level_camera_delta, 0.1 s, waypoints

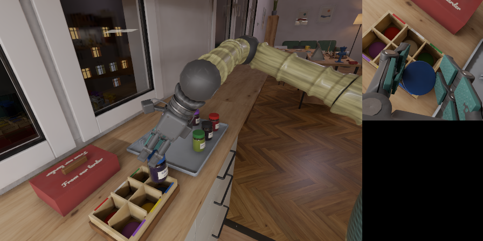R -93 288 381, -56 83 6, 11 0 99, 49. Base. Camera 1363, -2 46 89, 100 4 0

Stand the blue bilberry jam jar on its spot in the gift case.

R500510500500501500485 B500500500
